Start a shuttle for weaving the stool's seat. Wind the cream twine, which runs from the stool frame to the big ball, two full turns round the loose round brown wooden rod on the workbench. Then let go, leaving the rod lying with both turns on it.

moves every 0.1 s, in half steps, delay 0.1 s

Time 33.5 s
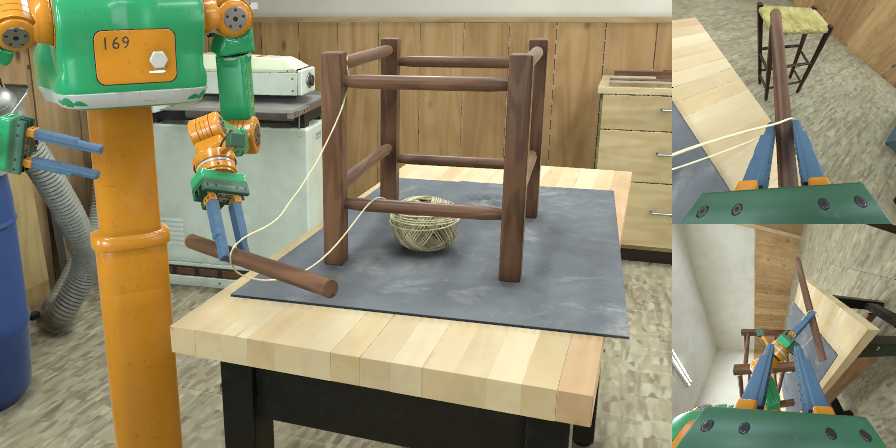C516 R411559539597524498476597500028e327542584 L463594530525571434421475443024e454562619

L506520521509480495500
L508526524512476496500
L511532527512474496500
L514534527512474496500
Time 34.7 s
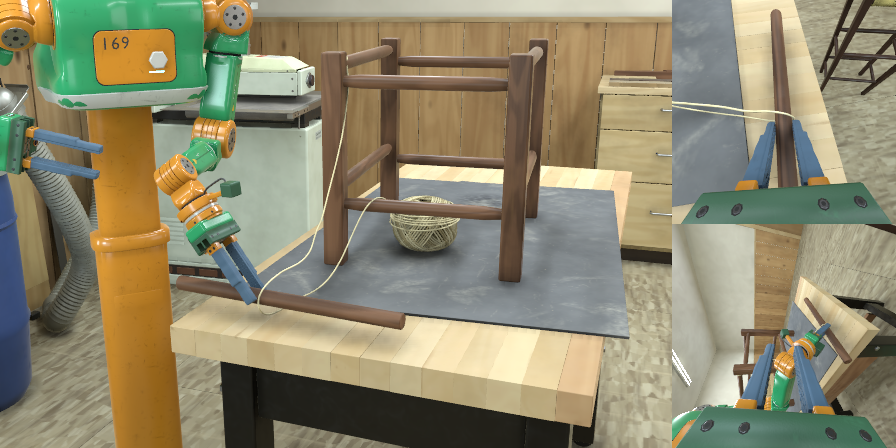C516 R411559539597524498476597500028e327542584 L469616543556579474459499409024e443561610

L503520508
L501506504500500500500
L500500503
hold
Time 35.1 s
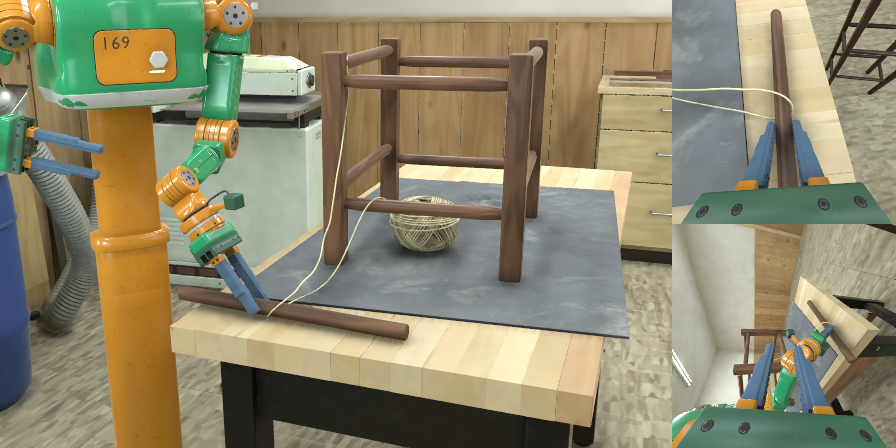C516 R411559539597524498476597500028e327542584 L469620544556579477461501408024e445561608

hold
hold
hold
hold
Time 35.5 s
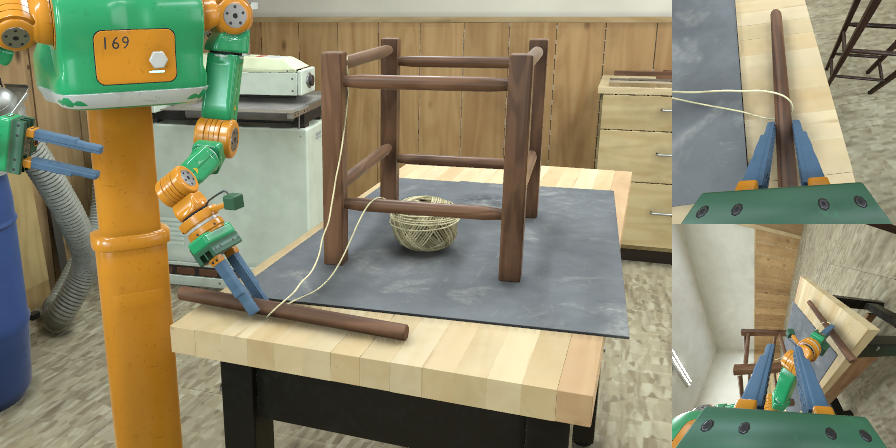C516 R411559539597524498476597500028e327542584 L469620544556579477461501408024e445561607

hold
hold
L501500502500500500526
hold
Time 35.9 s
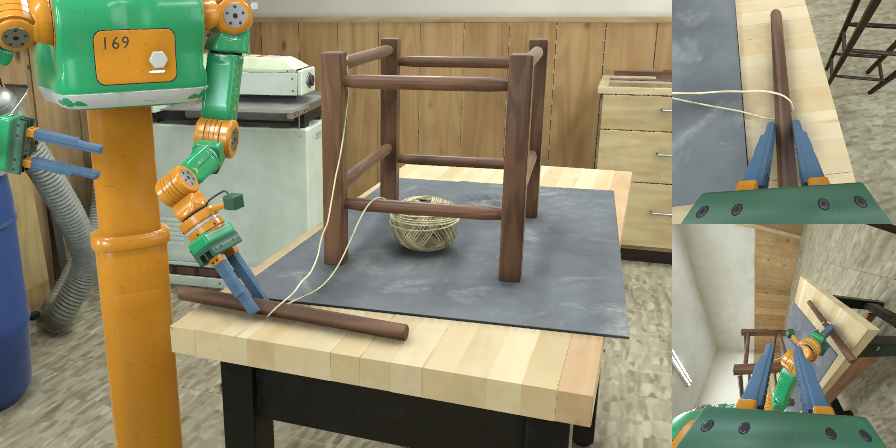C516 R411559539597524498476597500028e327542584 L469620544556579477461501408024e445561607

hold
hold
hold
hold
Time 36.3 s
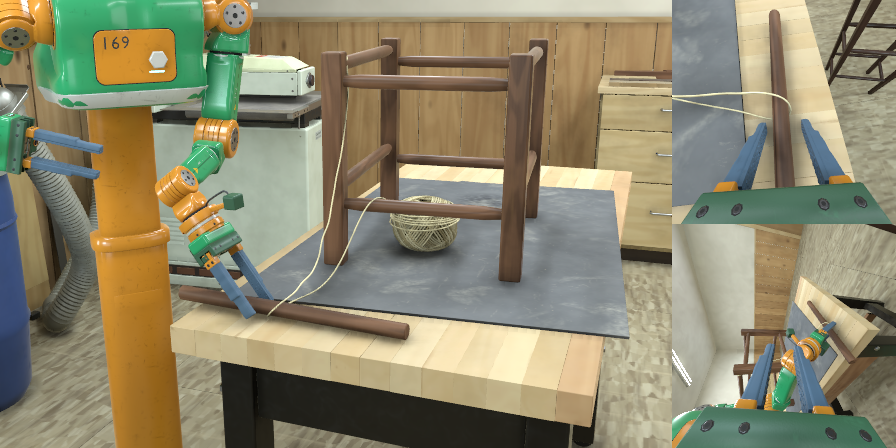C516 R411559539597524498476597500028e327542584 L469620544556579477461501408050e445561607

L501500504
L495486506
L489468509500500503500
L495450504502500506500
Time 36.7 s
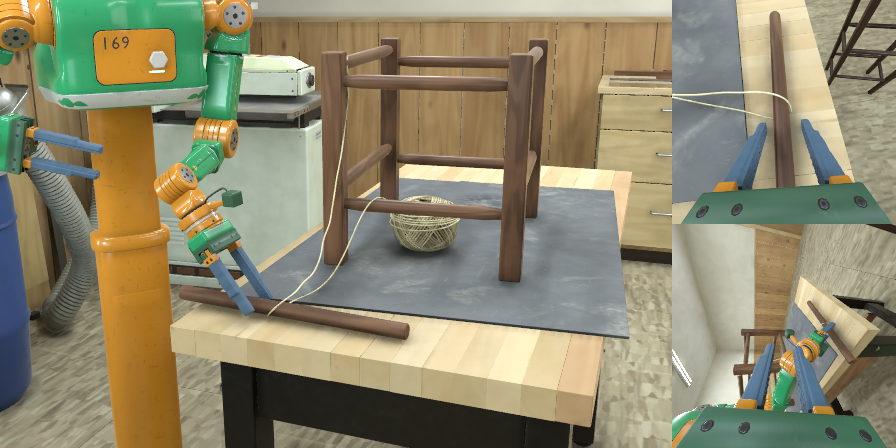C516 R411559539597524498476597500028e327542584 L468618545556580477461501408050e445561608

L510438497503500508500
L535444486503500508500
L557460476505500509500
L572476469505500509500
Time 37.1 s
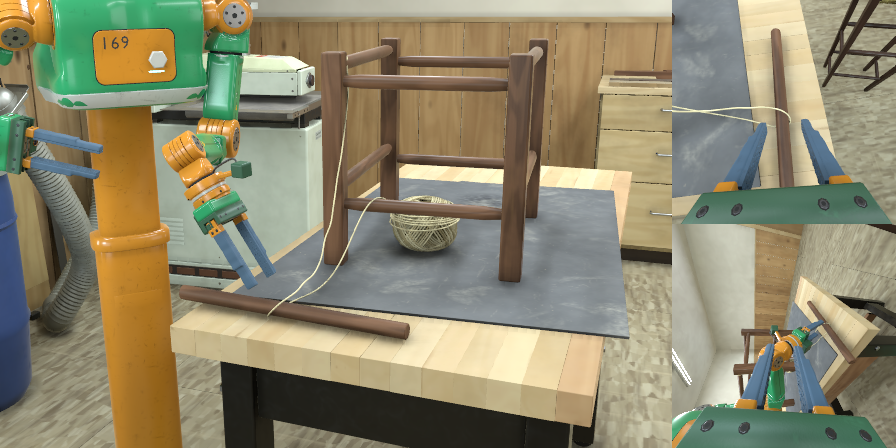C516 R411559539597524498476597500028e327542584 L472607543550584478460500408050e446561608

L577490468503500508500
L571506470501500504500
L559520475
L545528483
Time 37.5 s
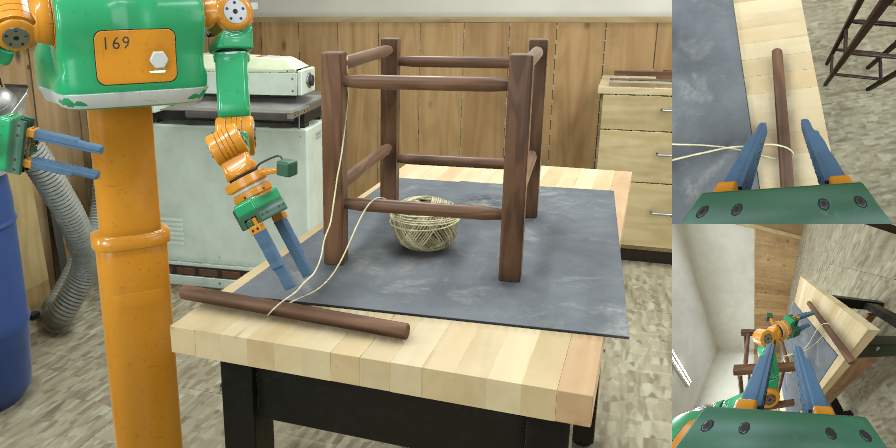C516 R411559539597524498476597500028e327542584 L487606536545587481460500408050e455559599

L533528490
L516518495
L504506499
L501502502
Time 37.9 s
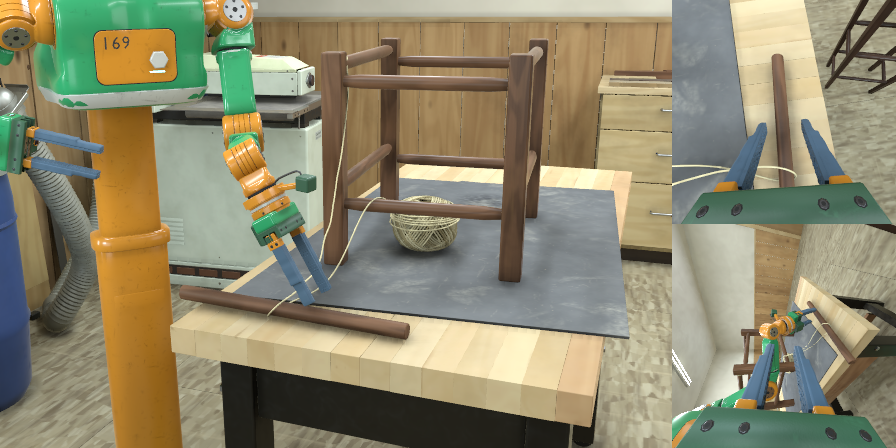C516 R411559539597524498476597500028e327542584 L492611534546587480460500408050e458558596

hold
hold
L502510503
L504524505
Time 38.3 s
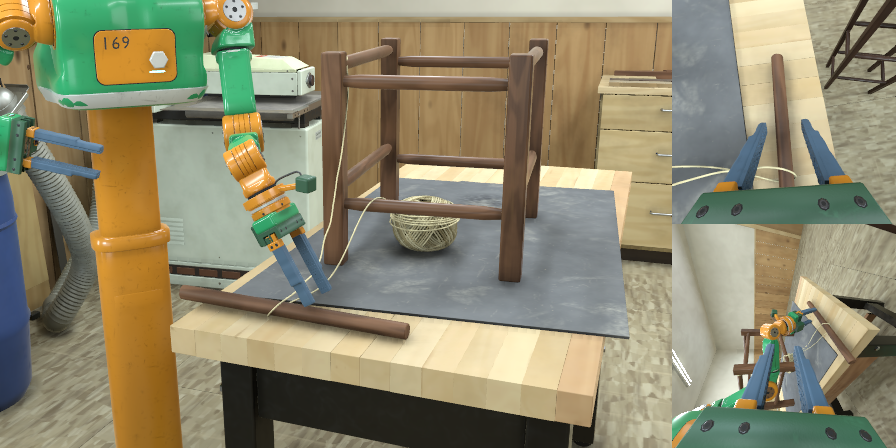C516 R411559539597524498476597500028e327542584 L493611534546587480460500408050e458558597

L504530505
L504530505
L504528505
L504524505
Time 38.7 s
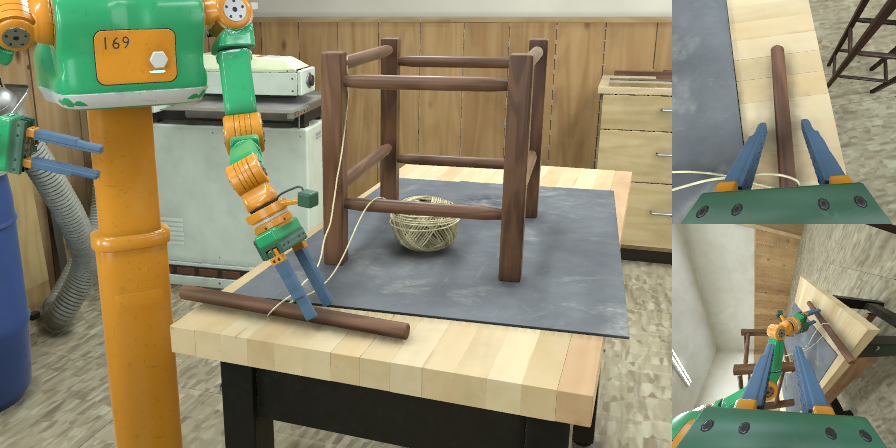C516 R411559539597524498476597500028e327542584 L493618534546587480460500408050e459558597

L502514506
L501506504
hold
hold
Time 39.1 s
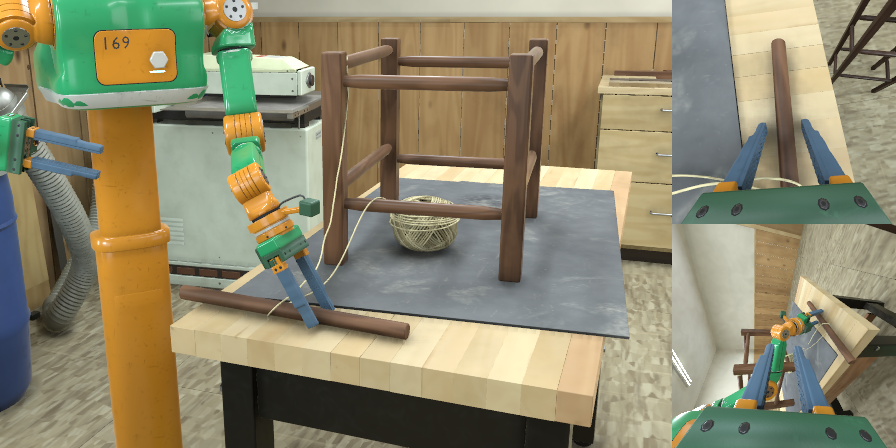C516 R411559539597524498476597500028e327542584 L494621535546587480460500408050e459558596

R500500503500500500516 L501498502500500500460
L501498502500500500460
L501500502500500500462
hold
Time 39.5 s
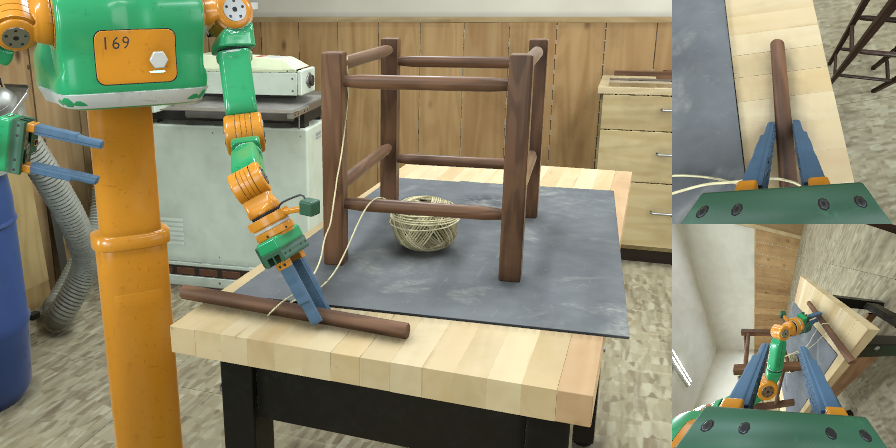C516 R411559539597524498476597501044e327542584 L494620535546587480460500408024e459558596

R502500503 L500500503
R517502509
R536504517
R551508523500502503500
R558510526e514518489
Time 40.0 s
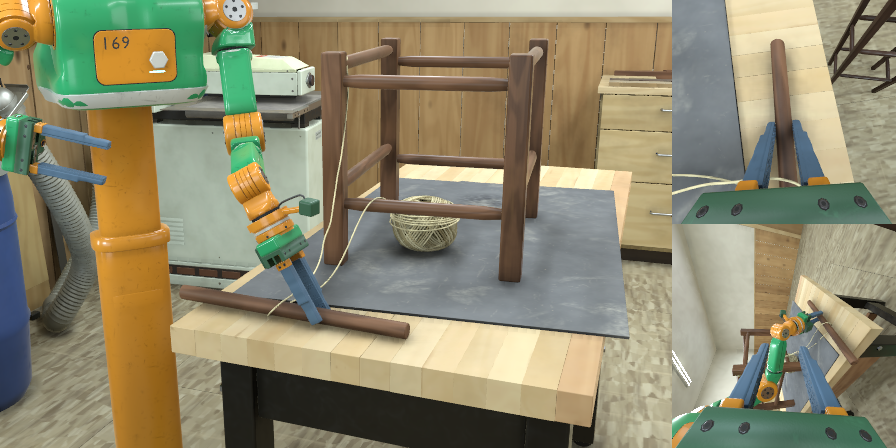C516 R414560540597524498476597501044e327543583 L494620535546587480460500408024e459558596

R561514526501502504500e520524487 L495486496
R561516523 L486466488498500501500
R560516522500502503500 L476444478494500502500
R559518520500504503500 L465430471492498503500
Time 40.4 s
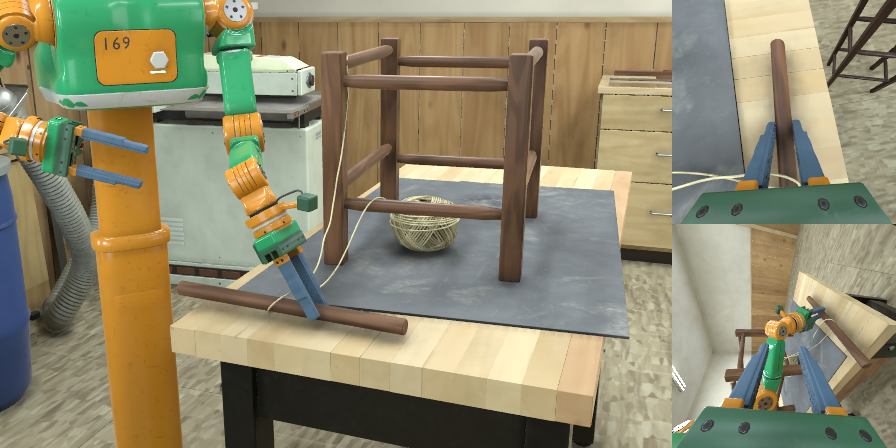C516 R427563545596527497473596501044e332548581 L492617533546587480460500408024e458558596

R559522520500504503500 L457424465488498504500
R559524517501502504500 L452424458486496505500
R559526514499502506500 L449428454484496505500
R557530511 L446432451481496508500
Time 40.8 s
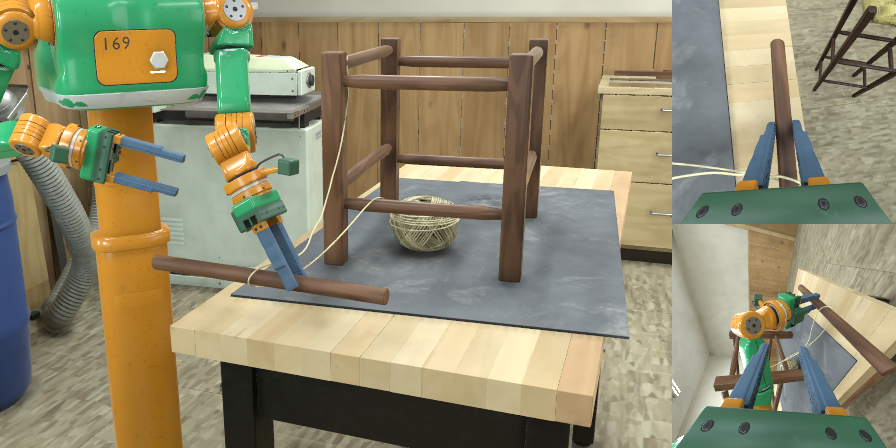C516 R440568549596529494471596502044e342555582 L484602526543586474462491408024e455556593

R556534510501502504500 L443436450479496509500e488482471
R555538508501502504500 L441438450477496510500e498480471
R554540504501502504500 L441444450475496510500e502480473
R552542502499502506500 L442450449473496511500e500480474
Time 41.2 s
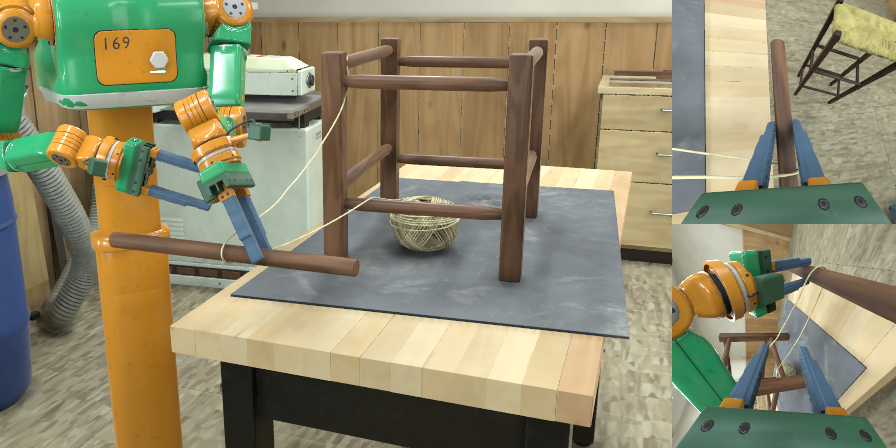C516 R453575551595532493469595503044e354560584 L472588515540584463466476409024e452552586

R550544499 L442456449474496512500e500480474
R549546497500502503500 L443458450474496512500e500480474
R543542497501504504500 L452468458477498510500e504482479
R534536499 L464478470483500508500e506486485
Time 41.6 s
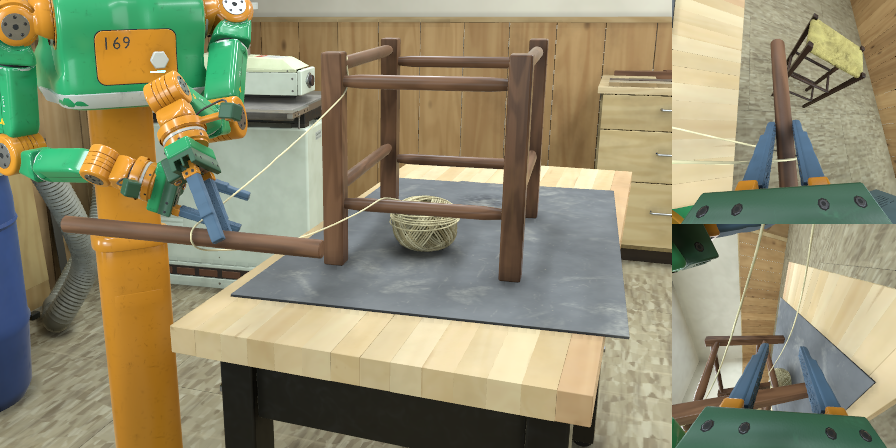C516 R464584551594533492467594503044e365562582 L461578504537578449472457414024e451548581

R520524500 L478486484489500506500e504492492
L492494496
R500502503498500501500
hold
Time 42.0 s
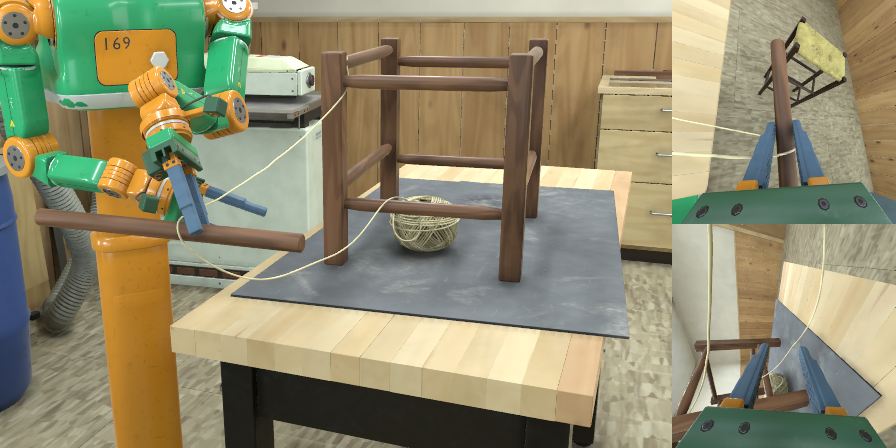C516 R469590550593535491465594504044e369562581 L456575499535575443475449418024e452546579

hold
hold
hold
hold
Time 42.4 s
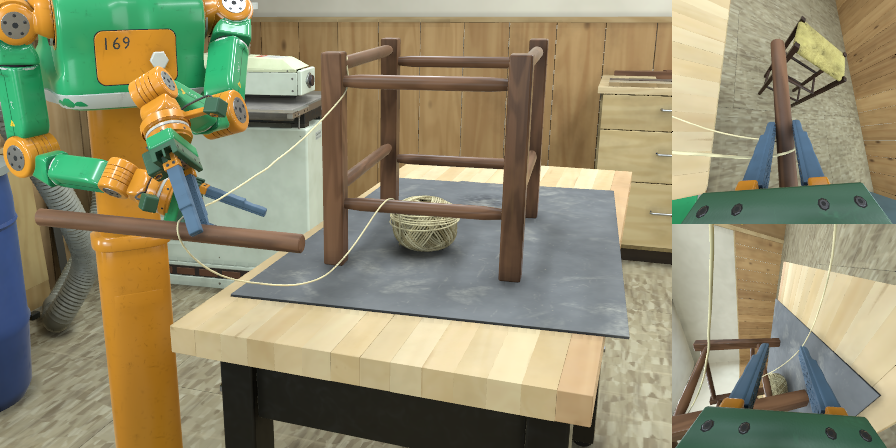C516 R469590550593535491465594503044e369562581 L456575499535575443475449418024e452546579

hold
hold
hold
hold
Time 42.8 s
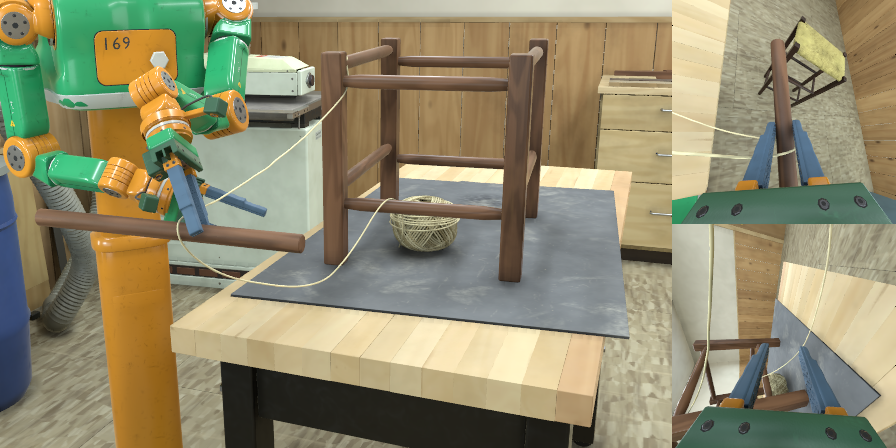C516 R469590550593535491465594503044e370562581 L456575499535575443475449418024e452546579

hold
hold
hold
R498504501
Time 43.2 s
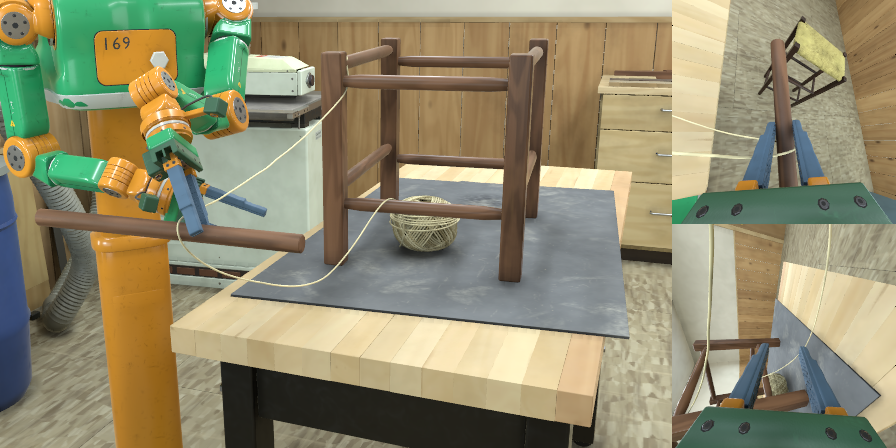C516 R469590550593535491465594503044e370562581 L456575499535575443475449418024e452546579

R498512501e502514499 Le501508494
R500522503e503526500 Le500516490
R501530502e503532500 Le499520488
R501532502e502534499 Le499520488
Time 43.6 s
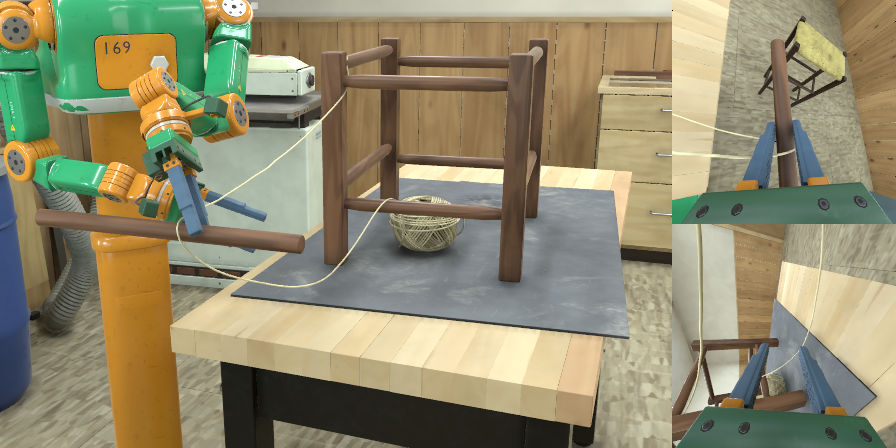C516 R469592550593535491465594503044e370565581 L456575499534575443475449418024e452548578

R498532501e502534499 Le500520487
R498528501e502532499 Le499518488
R500522503e502524499 Le498512491
R500512503e502512499
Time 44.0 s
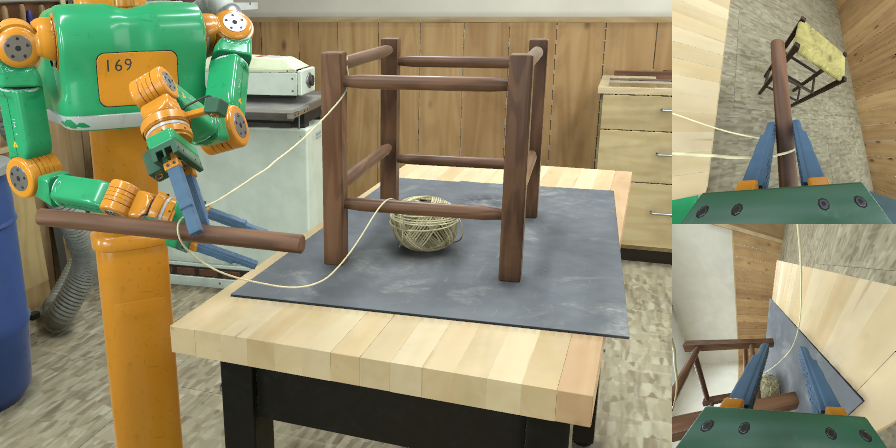C516 R469599550593535491465594503044e370572581 L456575499534575443475449418024e452553576

Re502504499 L500500503
hold
hold
hold
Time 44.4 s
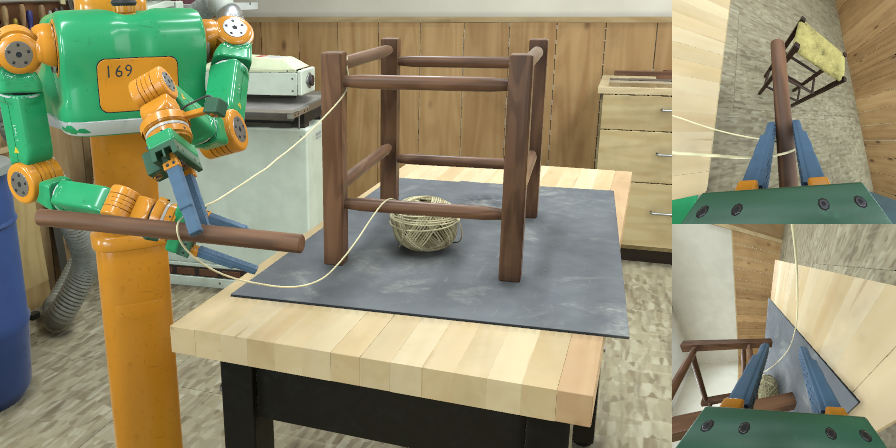C516 R469601550593535491465594503044e370574582 L456575499534575443475449418024e452554575

hold
hold
hold
hold
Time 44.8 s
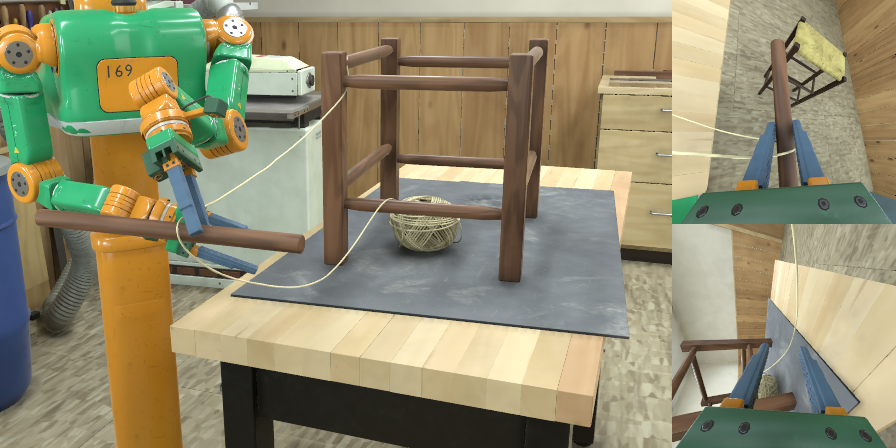C516 R469601550593535491465594503044e370574582 L456575499534575443475449418024e452554575

hold
hold
hold
hold
hold
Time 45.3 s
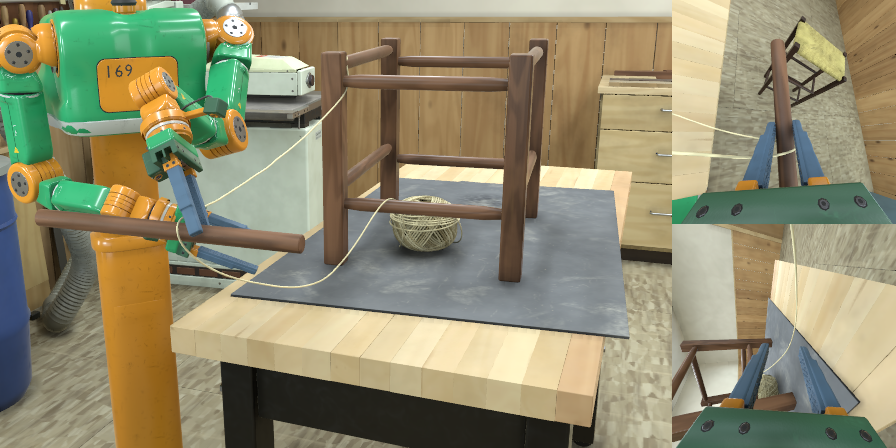C516 R469601550593535491465594503044e370574582 L456575499534575443475449418024e452554575

hold
hold
hold
Re490500477
R501500504e477498454
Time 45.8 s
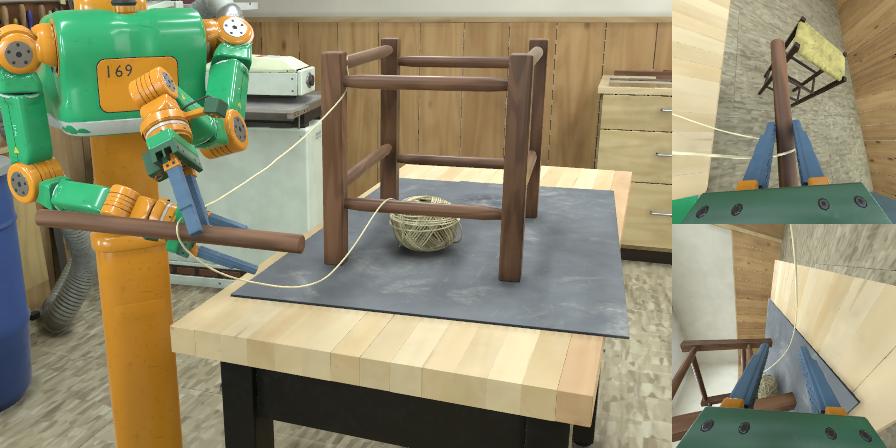C516 R469601550593535491465594503044e370574582 L456575499534575443475449418024e452554575

Re476496443
R498498504e480494445
R499498506502498499500e485492448
Re490490452
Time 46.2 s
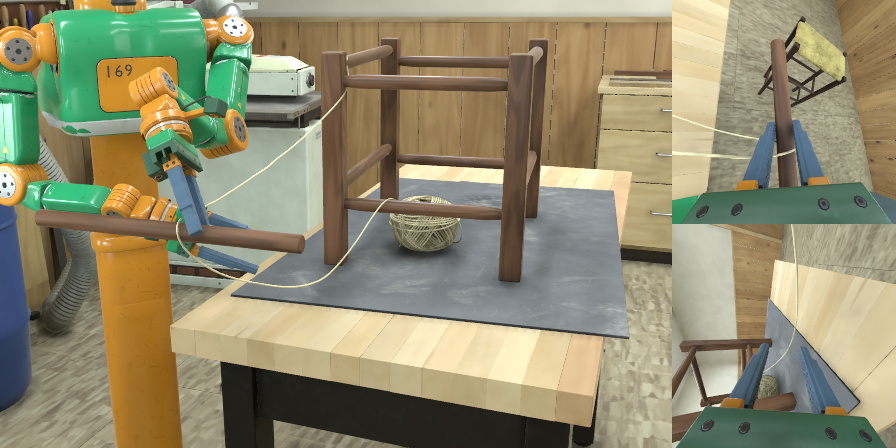C516 R469601550593536490465593503044e365573572 L456575499534575443475449418024e452554575

R501502502501500502490e497492464
R509510493501504507500
R519520485500508510500
R528526478500512510500
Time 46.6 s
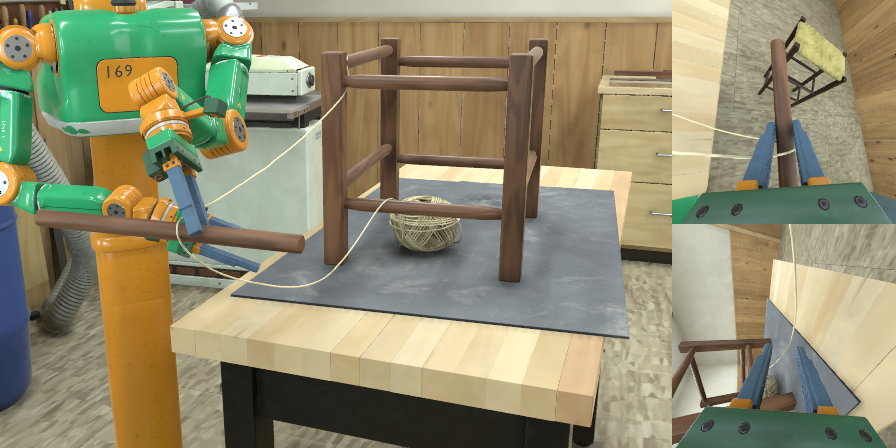C516 R470602549592538489462592504034e367572566 L455575499535575443475449418024e452554575

R534530476500512510500
R541530478500508510500
R542528482499506506500
R539524488
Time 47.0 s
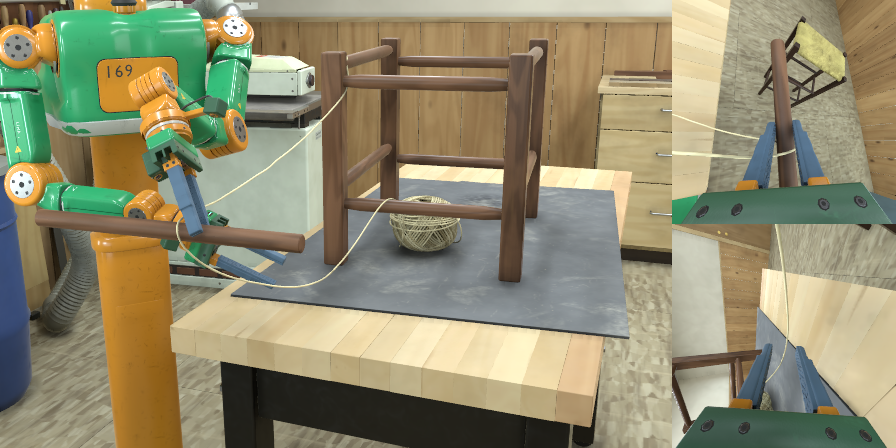C516 R477608545589543484457590507034e376572568 L456575499535575443475449418024e452554575

R535518493
R530514497
R524512499
hold
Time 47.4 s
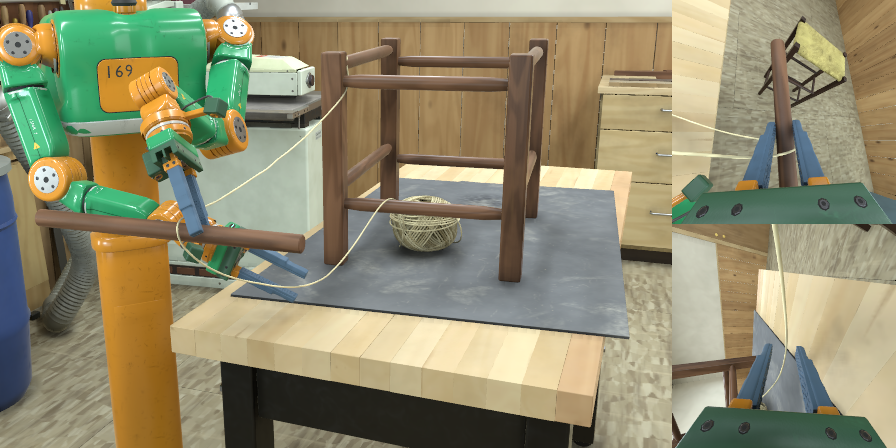C516 R485612543588544482457590507034e386570566 L456575499535575443475449418024e452554575

hold
R498498501
hold
hold
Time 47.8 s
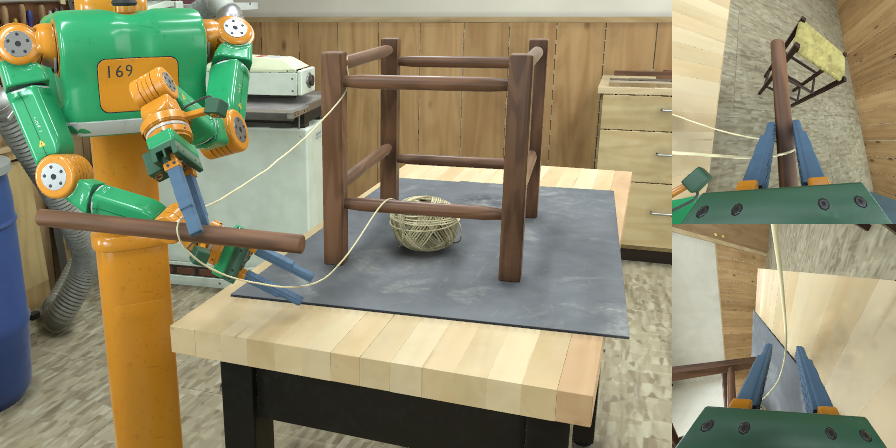C516 R487613542588544482457590507034e388569566 L456575499534575443475449418024e452554575

R500498503500500500466
hold
hold
hold
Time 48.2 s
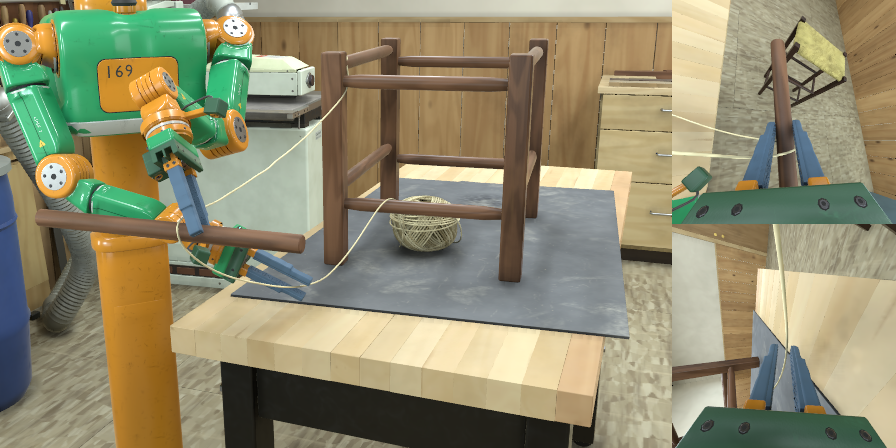C516 R487613542588544482456590507007e388569566 L456575499534575443475449418024e452554575

hold
hold
R496494505 L505502504502498499500
R489474519499502493500 L526508508506494495500
R479452532497502487500 L548516513511490491500
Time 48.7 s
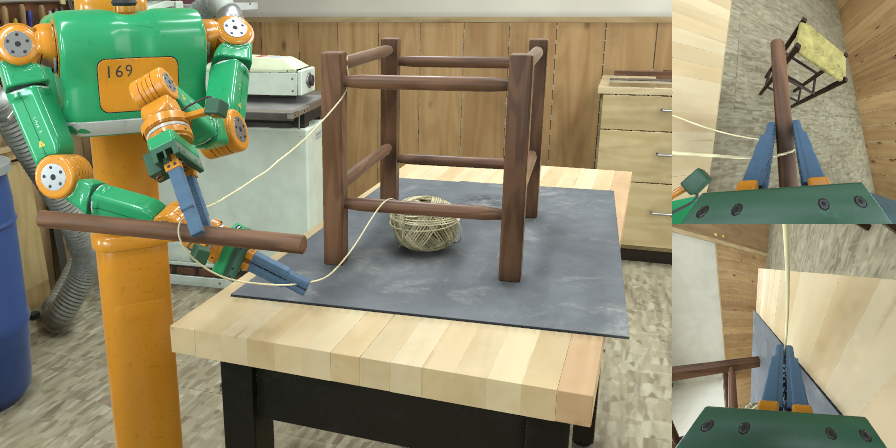C516 R486612543588544482457590507001e388569566 L457576499536575445475450417024e452554575

R467430539495504481500e453522570 L570524519516488488500
R456414542494504477500e448516583 L586528522519484485500
R449410535496504475500e447506575 L594526526519484482500
R444410526496502478500e446500557 L593524529520484480500
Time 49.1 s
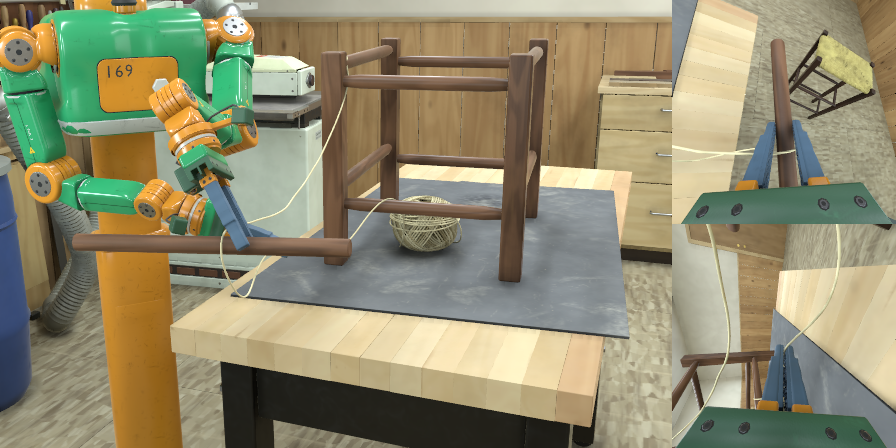C516 R479597551593531479470595506001e378573580 L473581503547578458480463409024e456553575

R437412511495500481500 L593518531517484476500
R431418493496500485500 L583510532514488476500
R430432468498496494500 L556500523507494479500
R432446449500492500500 L531496514500498480500
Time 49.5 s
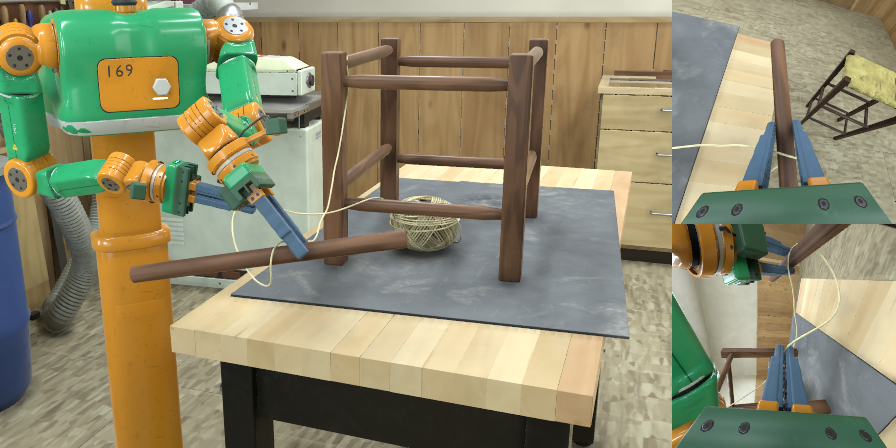C516 R465579551595521478480598504001e365573589 L491585509563573472484478404024e462552575

R436460434501492504500 L516494508498502481500
R437472425501492507500 L513494507498506484500
R439486421502492509500 L515494509499506488500
R440500417500494510500 L519494511501504494500
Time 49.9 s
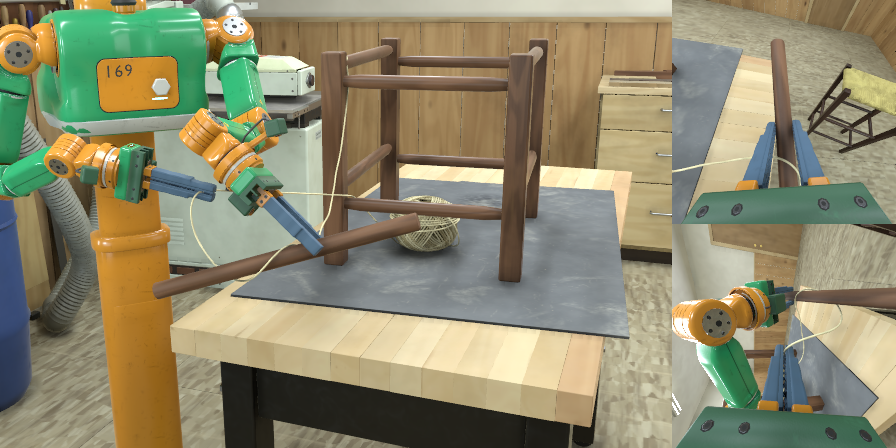C516 R452572536596525484475597504001e355571574 L495584510570564469478478405024e464554578

R444518415500496510500 L523486510501506504500
R441534421500496510500 L525478506503508513500
R432546452501500507500 L531472504505508519500
R429548477499504506500 L530466499506506523500
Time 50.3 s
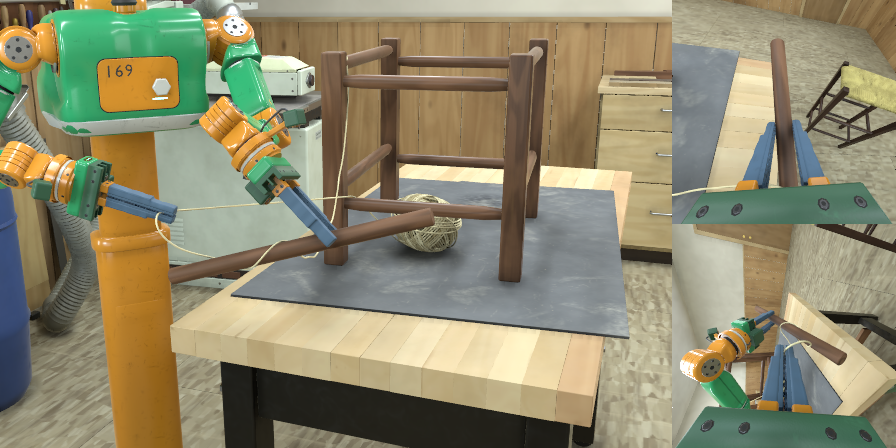C516 R439577519594531489469595503001e346564559 L500581512565568467474479406024e469555580

R445538482498510501500 L516462495505504526500
R475526468499512496500 L499464493505500526500
R523518449501510494500 L479476493504498522500
R561518435499508496500 L466488496504498515500
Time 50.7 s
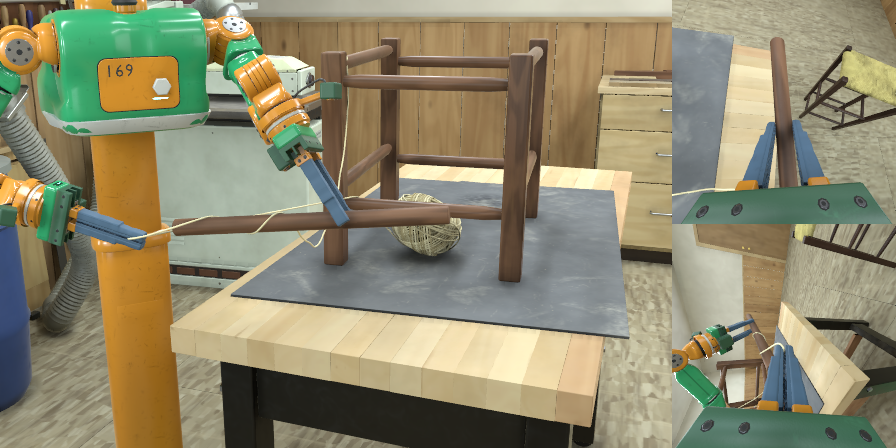C516 R431584513594530484470595505001e341563562 L503574510549581468477477405024e474547576

R579526436498508497500 L463498498504498515500
R582536449498508497500 L463502501504496518500
R581548464498508497500 L465502504504496518500
R577558488498508497500 L467502503504496518500
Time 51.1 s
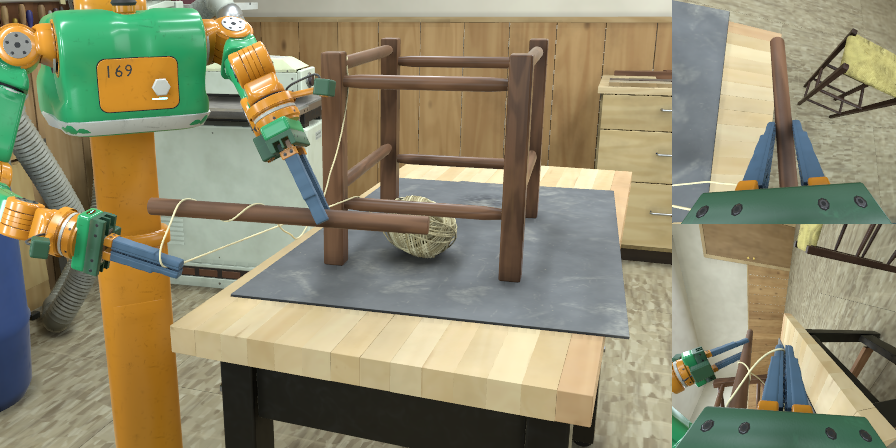C516 R448590501594526480475597506001e359567554 L495573509540587472481477404024e471544573

R568562526499508496500 L472504499502494516500
R557556560498508494500 L476508498501494512500
R545542584498508494500 L480512498501494507500
R535524597498506494500 L484516499500496503500
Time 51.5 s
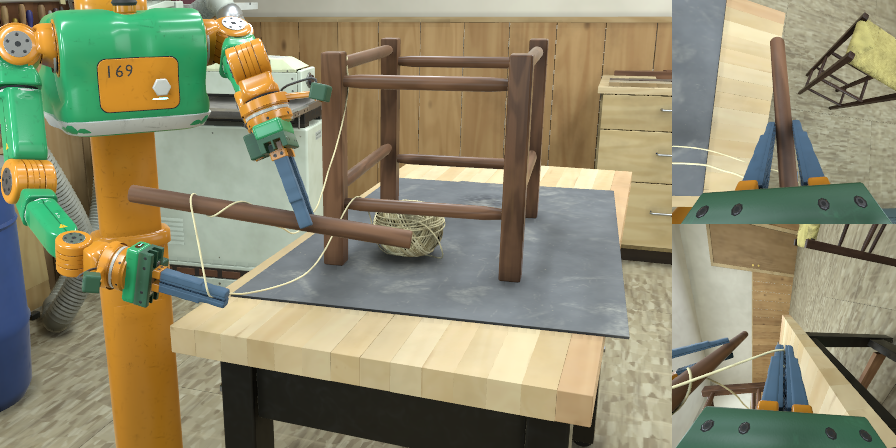C516 R462602508594521475480598505001e376569558 L489575508532591475488478403024e469542571

R532506602498502494500 L490518500499496498500
R531492605499500496500 L494520499498496491500
R529480602499500496500 L497522500497496487500
R522468597e487502561 L501524502495496481500
